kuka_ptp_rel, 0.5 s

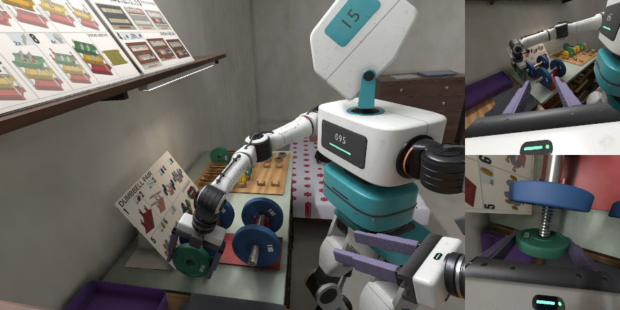R joints 84 -11 -91 38 63 -82 -9, 649 0 86, 34 -19 -92, -80 45 -39, 119. L joints 80 116 -86 123 -16 60 -87, 325 285 285, 36 -88 -30, -93 -38 0, 64. Torso joints 353. Base. Camera 638 640 695, -22 -89 -40, -96 28 -10

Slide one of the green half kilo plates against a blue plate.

R: PTP_REL {A1 0.53, A2 3.78, A3 -1.57, A4 6.40, A5 1.18, A6 -0.43, A7 2.70}
R: GRIP(104.8)
L: PTP_REL {A1 -0.47, A2 -0.06, A3 0.12, A4 0.02, A5 0.16, A6 -0.18, A7 -0.36}
SET_torso({t1 1.1})
